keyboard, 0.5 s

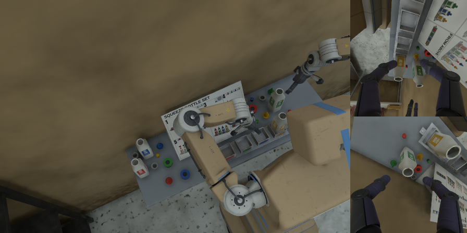R 388 1250 742, -23 97 9, -56 -5 -83, 66, tips 0 -45 146, 0 37 147. L 186 1269 557, 26 94 22, -64 0 77, 45, tips 0 31 146, 0 -31 146. Base. Camera 2286, -11 89 44, 99 13 0

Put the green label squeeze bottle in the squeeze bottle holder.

R> a28 f47 w16 i5 q11 j3 x18 thumb 0 8 0 index 0 -6 0 L> a111 r18 s44 k6 j7
